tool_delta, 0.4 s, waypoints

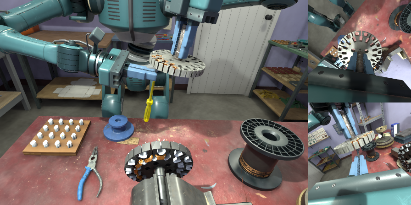R 3 177 413, 99 14 -8, -10 17 -98, 3. L 65 112 408, -14 99 1, 58 9 -81, 17. Base. Camera 432, 2 53 85, 100 -4 0

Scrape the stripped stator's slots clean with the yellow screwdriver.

R503509505499496500497 L501498495501500473483 B500500500
